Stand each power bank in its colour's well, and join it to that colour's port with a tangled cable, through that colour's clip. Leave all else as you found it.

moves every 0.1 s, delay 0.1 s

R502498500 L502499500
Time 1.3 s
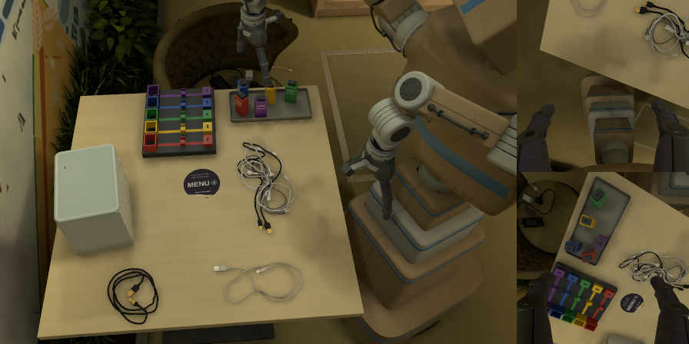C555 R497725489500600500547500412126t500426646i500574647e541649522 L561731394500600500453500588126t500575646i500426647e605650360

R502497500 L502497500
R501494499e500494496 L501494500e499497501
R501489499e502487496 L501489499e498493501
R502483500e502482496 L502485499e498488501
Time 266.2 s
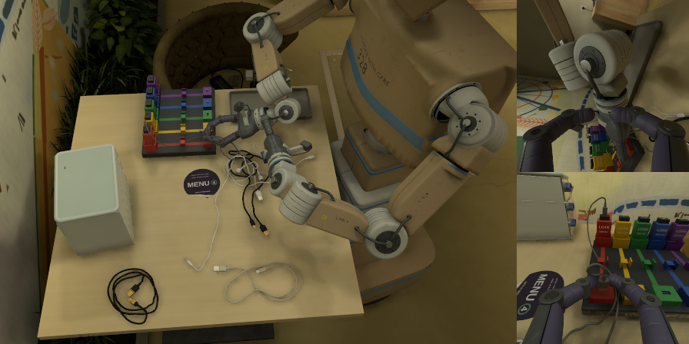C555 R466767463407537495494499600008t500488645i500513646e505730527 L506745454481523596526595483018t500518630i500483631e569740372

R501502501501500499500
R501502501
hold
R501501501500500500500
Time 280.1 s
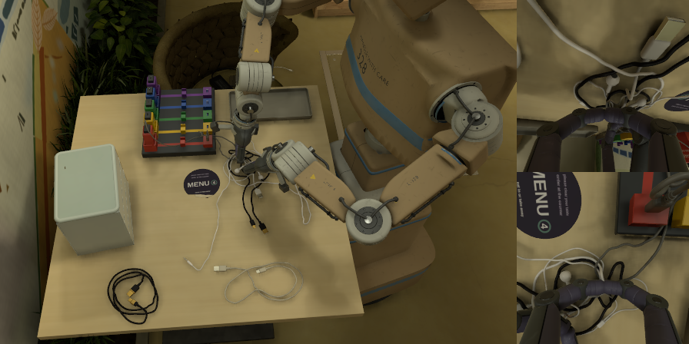C555 R486778454486599500494499600000t500496629i500505630e503689503 L500776446468579552415500448000t500509630i500495630e558722369

L500505502
Lt500490493i500516489
Lt500481485i500527475
Lt500477480i500532466
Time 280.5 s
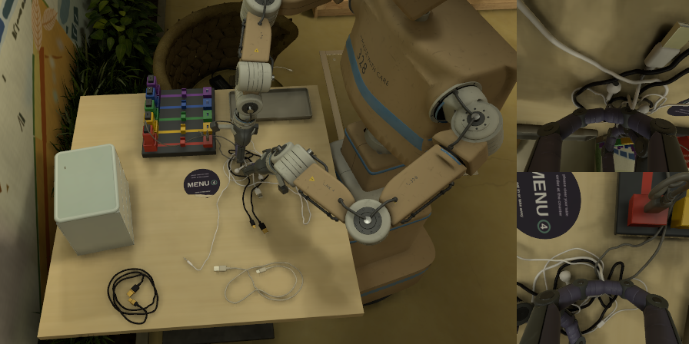C555 R486778454486599500494499600000t500496629i500505630e503689503 L500779446468579552415500448000t500507628i500497629e558723369

hold
Lt500478481i500532467
Lt500478481
L501500500
L501502500i500533467
L501503501
L501503501
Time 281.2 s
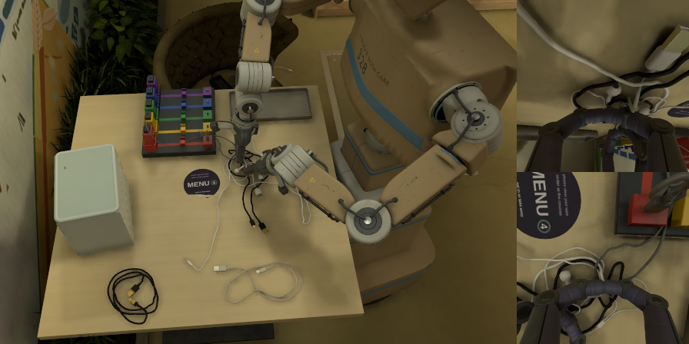C555 R486778454486599500494499600000t500496629i500505630e503689503 L500779446468579552415500448000t500506628i500496629e558724369

L501504501t500478480i500533466
L501504500
Ri500467469 L501504500
L501499501
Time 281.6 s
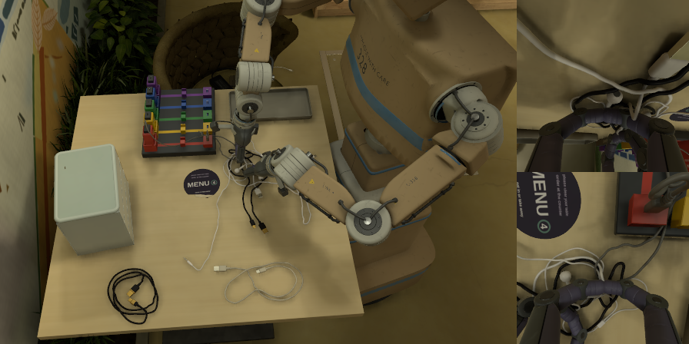C555 R486778454486599500494499600000t500496629i500505630e503689503 L500781446468579552415500448000t500506628i500497629e559725370

hold
hold
hold
hold
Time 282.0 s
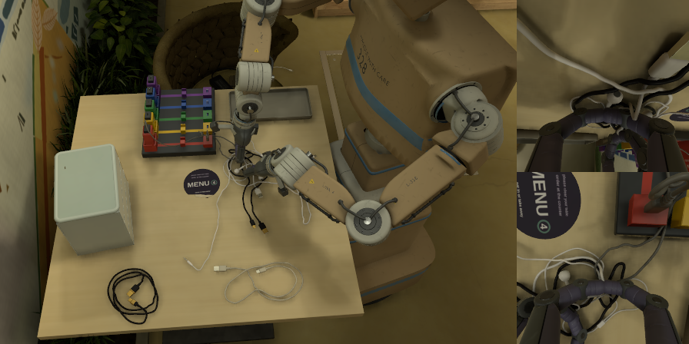C555 R486778454486599500494499600000t500496629i500505630e503690503 L500781446468579552415500448000t500506629i500497629e559725370

hold
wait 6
R500498504
R500497508
R500496512e495493507 L501500501
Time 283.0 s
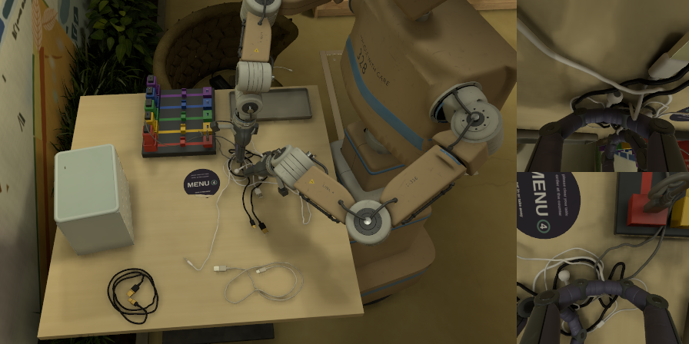C555 R486778454486599500494499600000t500496629i500505630e502689503 L500781446468579552415500448000t500506629i500497629e559725370

R499495514e495491510
R499495515e494493511 L501499500
R499495515e494492511
R498495515e496491511 L501500500
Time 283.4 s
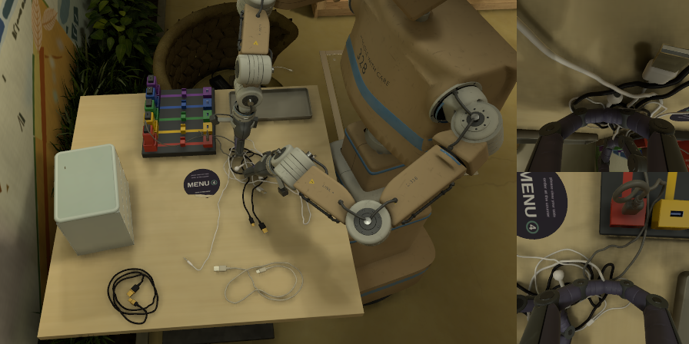C555 R486777459486599500494499600000t500496629i500505630e500686508 L500781446468579552415500448000t500506628i500497629e559725370

R499495514e496494511
R499496514e496495511
R499496514
R499496512
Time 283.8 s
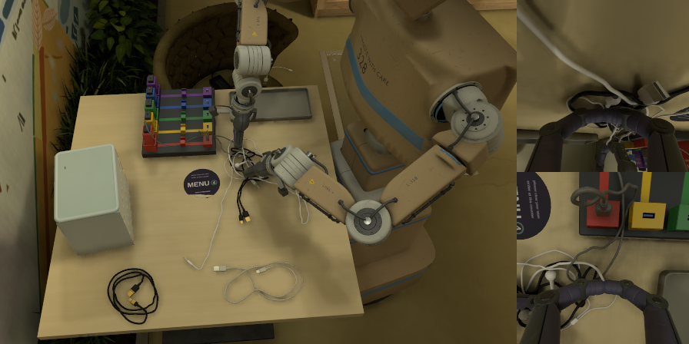C555 R485775466486599500494499600000t500496629i500505630e498683514 L500781446468579552415500448000t500506628i500497629e559725370

R499496510
hold
hold
L501499500
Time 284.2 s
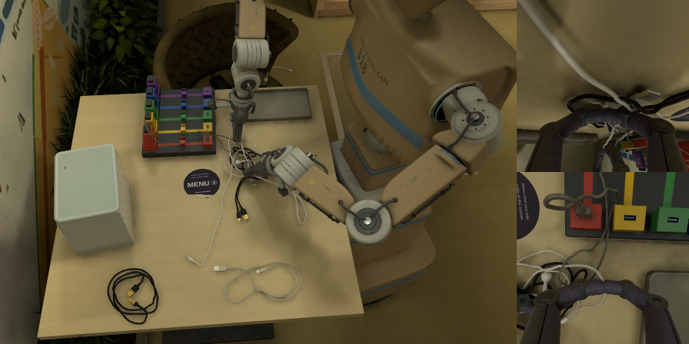C555 R484775470486599500494499600000t500496629i500505630e497682517 L500781446468579552415500448000t500506628i500497629e559725370

hold
hold
hold
hold
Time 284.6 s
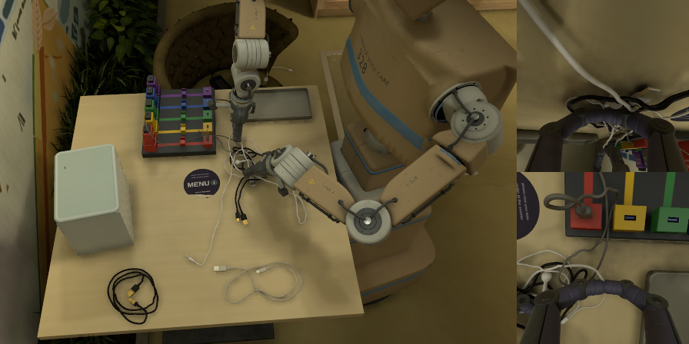C555 R484775470486599500494499600000t500496629i500505630e497682517 L500781446468579552415500448000t500506628i500497629e559725370

hold
hold
hold
hold
R501498504
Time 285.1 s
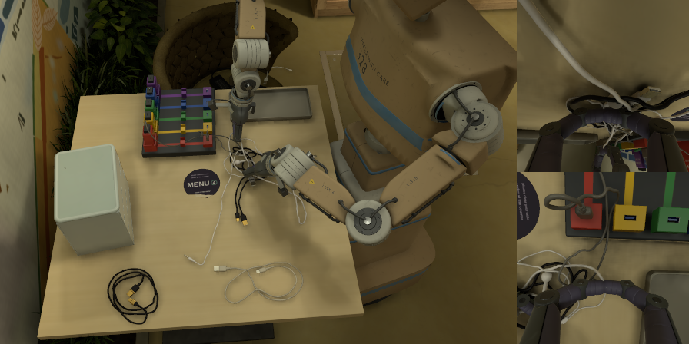C555 R484775470486599500494499600000t500496629i500505630e497682517 L500781446468579552415500448000t500506628i500497629e559725370

R501497508
R500497511
R499497512
R499496513
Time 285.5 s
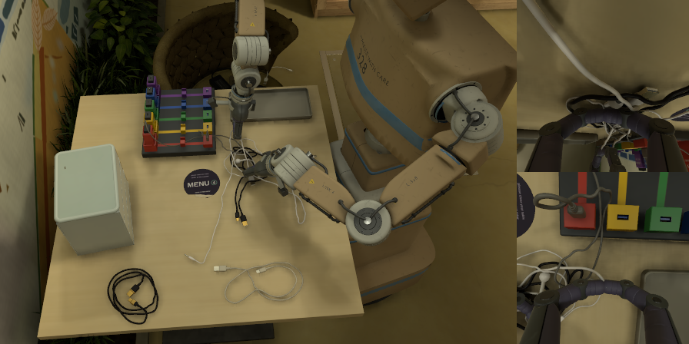C555 R484774472486599500494499600000t500496629i500505630e497681520 L500781446468579552415500448000t500506628i500497629e559725370

R500496514
R499496515
R499497515t500521481i500468468
R499497516
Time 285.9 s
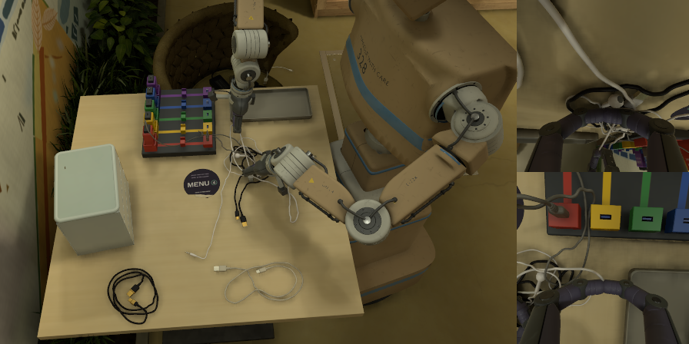C555 R484773476486599499494500600000t500495629i500505631e496680525 L500781447468579553414500448000t500506629i500497629e558724370

R499496516 L501501497500499500500
R499496512t500522481 L501499500t500477479i500533465
R499497509
Lt500478481i500532467
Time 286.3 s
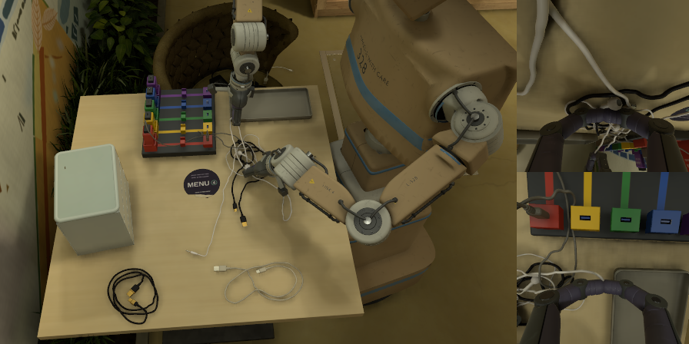C555 R483772483486599500494499600000t500496629i500505631e495679530 L500781446468579552415500448000t500506629i500497630e559725370

Lt500480484i500530473
L501499500t500483487i500526478
Lt500486490i500522483
L501500500t500488492i500519486
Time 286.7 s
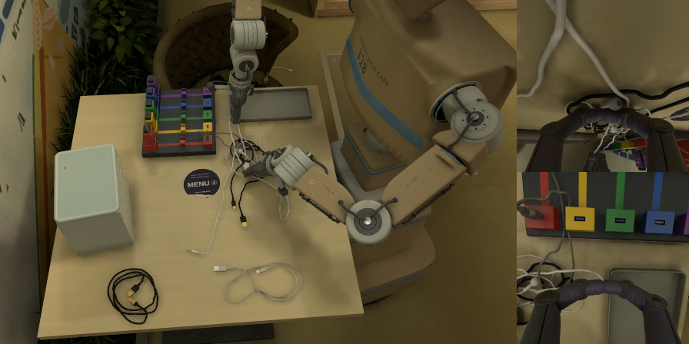C555 R483772484486599500494499600000t500496629i500505631e495679531 L500781446468579552415500448000t500506629i500497630e559725369

hold
hold
hold
hold
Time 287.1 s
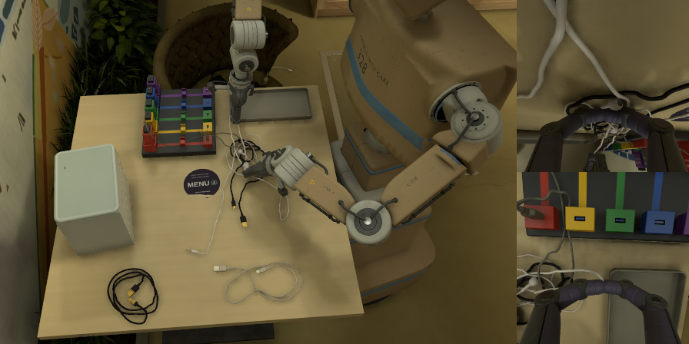C555 R483772484486599500494499600000t500496629i500505631e495679531 L500782446468579552415500448000t500507630i500497630e559725369

hold
hold
R502498501500499500500
R502498504500496500500
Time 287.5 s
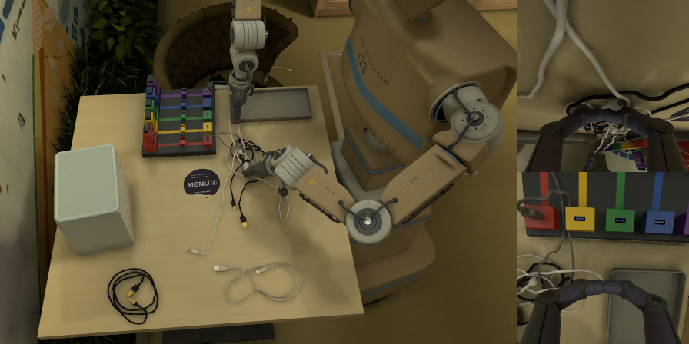C555 R483772484486599500494499600000t500496629i500505631e495679531 L500782446468579552415500448000t500507630i500497630e559725369

R503497508500492500500
R504497511500489500500
R504497513500486500500
R504497514500485500500 L501500500
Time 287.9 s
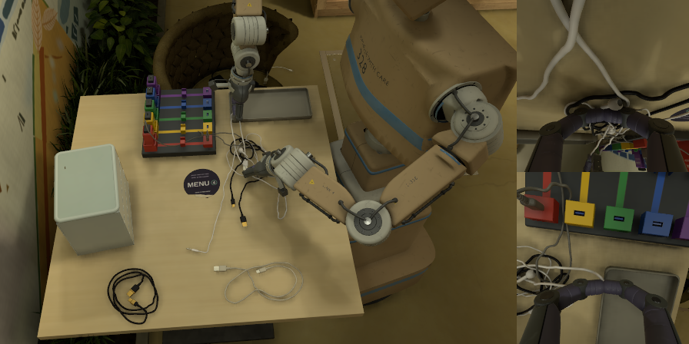C555 R484771487486599498483499599000t500496629i500505631e495678535 L500782446468579552415500448000t500507630i500497630e559725369

R504496514500485500500
R504496513500485500500 Lt500486490i500521484
R504497513500485500500 Lt500484488i500524480
R504497511500488500500 Lt500482486i500527476
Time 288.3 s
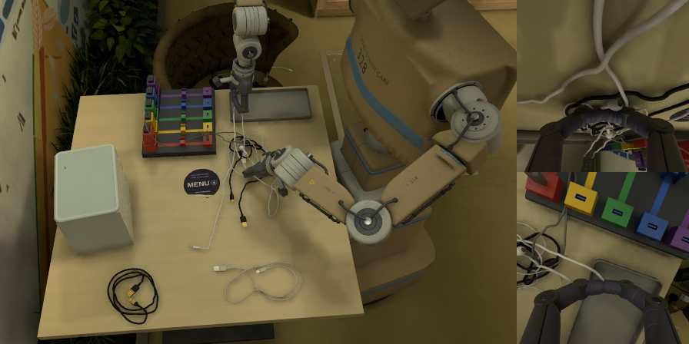C555 R485771492487599495463499593000t500496629i500505631e495677543 L500782446468579552415500448000t500507630i500497630e559725369

R503497508500491500500 Lt500480483i500530472
R502498504500495500500 L502499500t500478481i500532468
Lt500476479i500534464
hold
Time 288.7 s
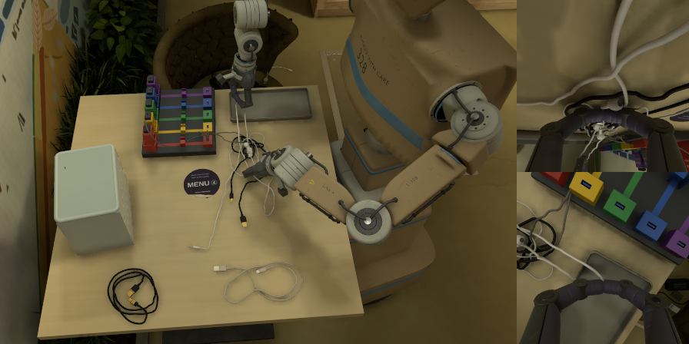C555 R487770496488599493448500585000t500496629i500505631e496677548 L500782446468579552415500448000t500506630i500497630e559725369

R501498500
hold
hold
hold
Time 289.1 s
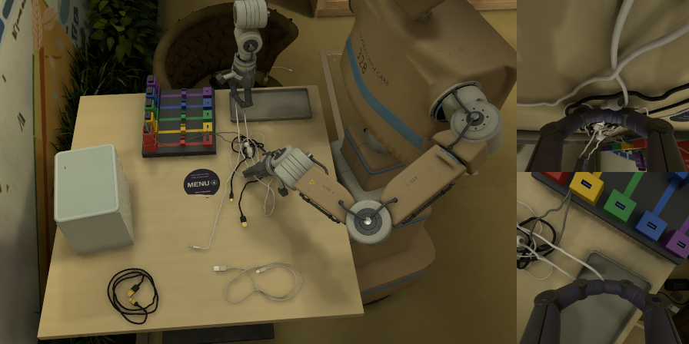C555 R487770496488599493448500585000t500496629i500505631e496677548 L500782446468579552415500448000t500506629i500497630e559725369

hold
hold
R503496501
R505494502
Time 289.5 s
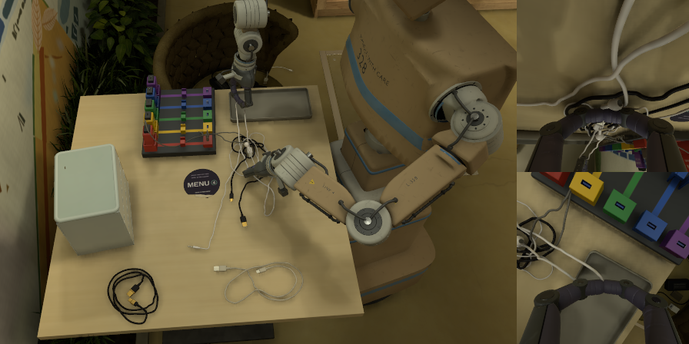C555 R487770496488599493448500586000t500496629i500505631e496677548 L500782446468579552415500448000t500506629i500497630e559725369

R508491504
R511489506
R512487507
R512487506
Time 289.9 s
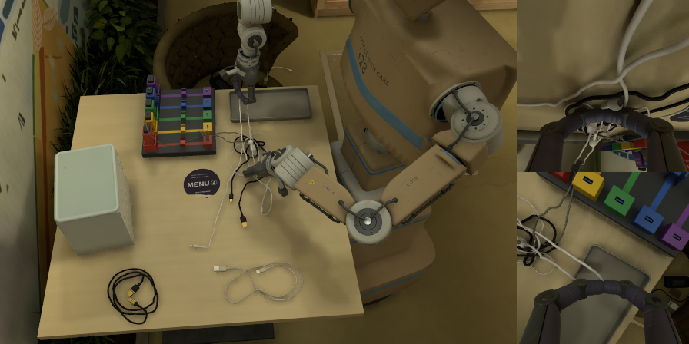C555 R490767497488599493448500586000t500496629i500505631e497675550 L500782446468579552415500448000t500506629i500497630e559725369

R512487506
R512486505e504488502
R513484501501502500500
R513483497501505500500
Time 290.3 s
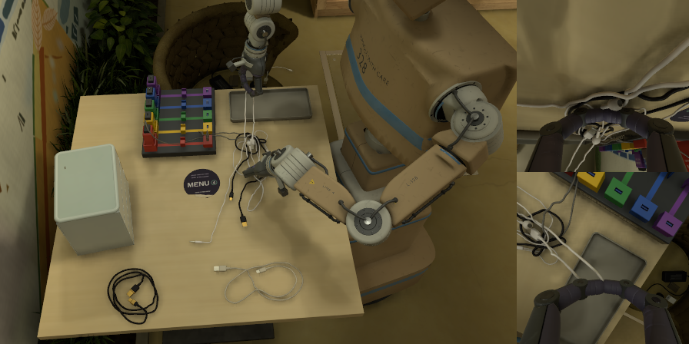C555 R494762500487599493448500586000t500496629i500505631e498670553 L500782446468579552415500448000t500506629i500497630e559725369

R514481493500507500500 Lt500479482i500532469
R515479491500508499500e507480488 L501500500t500480484i500530473
R514478491500508499500e510476486 Lt500478481i500532468
R514479490500508500500e509479487 L501499500t500476479i500534464
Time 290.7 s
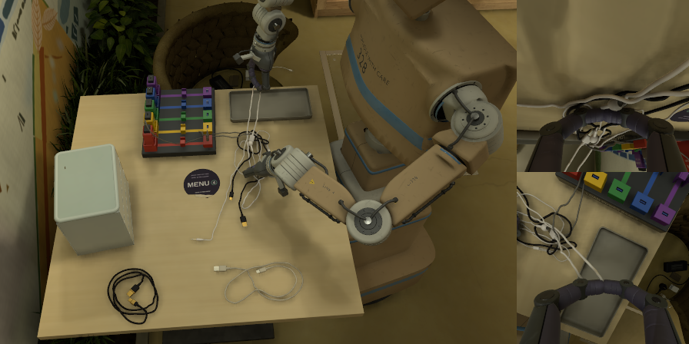C555 R500754497487599494457499590000t500496629i500505631e500663549 L500782446468579552415500448000t500506629i500497630e559725369

R514479489500508500500e508482487 L501499500
R515480488500508500500
R515483486500508500500
R516485482500509499500
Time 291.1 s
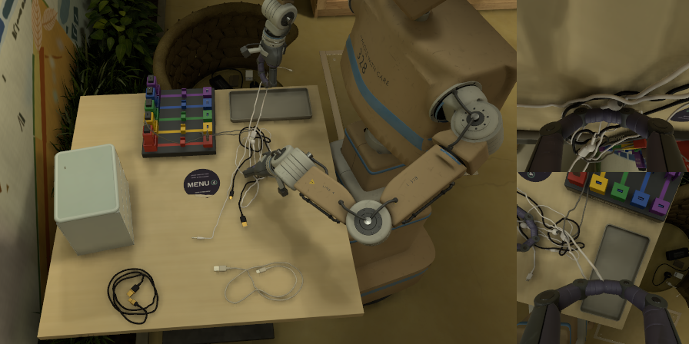C555 R506745493486599496468499595000t500496629i500505631e504654543 L500782446468579552415500448000t500506629i500497630e559725370

R516487478500510499500
R516489476500510500500
R517490477500510500500
R516490478500509500500
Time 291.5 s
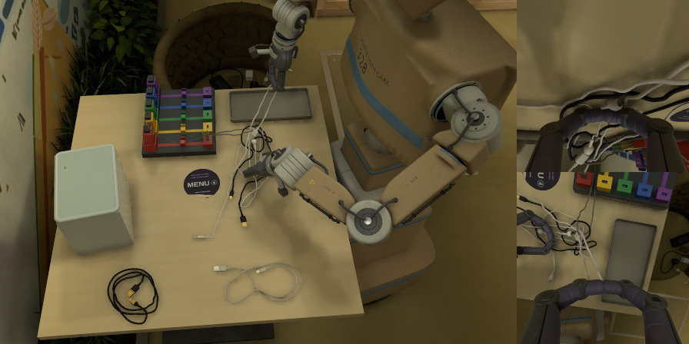C555 R512740483486599498482499598000t500496629i500505631e508649532 L500782446468579552415500448000t500506629i500497630e559725370

R512492482499507500500
R509495489499505500500
R505497495
hold
